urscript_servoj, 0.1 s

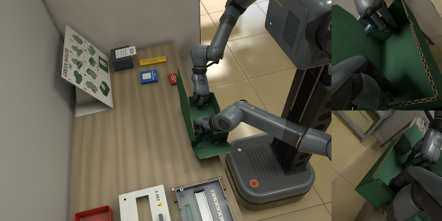R joints 7 48 -48 122 43 -55 -38, 404 -95 840, 22 -11 -97, 4 99 -10, 3, tips 16 37 122, 24 57 124, 6 57 122, -14 43 58. L joints 3 44 -48 117 24 -45 -16, 444 101 832, 26 11 -96, -40 92 0, 0, tips 16 -39 123, 24 -53 126, 6 -52 123, -14 -43 56. Torso joints 752. Base. Camera 607 726 1776, -3 -65 -76, -98 18 -12
servoj([0.1194, 0.8320, -0.8398, 2.1372, 0.7450, -0.9606, -0.6585]) # right
rq_move(246) # right
set_thumb([0.016, 0.037, 0.122]) # right
set_index([0.024, 0.057, 0.124]) # right
set_middle([0.006, 0.057, 0.122]) # right
set_ring([-0.014, 0.043, 0.058]) # right
servoj([0.0566, 0.7674, -0.8305, 2.0470, 0.4218, -0.7883, -0.2739]) # left
rq_move(255) # left
set_thumb([0.016, -0.039, 0.123]) # left
set_index([0.024, -0.053, 0.126]) # left
set_middle([0.006, -0.052, 0.123]) # left
set_ring([-0.014, -0.043, 0.056]) # left
set_torso([0.752])
set_base([0.000, 0.000, 0.0000])

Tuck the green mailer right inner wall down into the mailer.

servoj([0.0440, 0.8612, -0.8213, 2.1574, 0.7037, -0.8337, -0.7064]) # right
rq_move(255) # right
set_thumb([0.022, 0.069, 0.105]) # right
set_index([0.023, 0.039, 0.116]) # right
set_middle([0.006, 0.049, 0.117]) # right
servoj([0.0644, 0.7652, -0.8338, 2.0330, 0.4320, -0.7921, -0.2765]) # left
set_thumb([0.021, -0.073, 0.106]) # left
set_index([0.022, -0.030, 0.115]) # left
set_middle([0.006, -0.038, 0.115]) # left
set_base([0.000, 0.000, 0.0005])
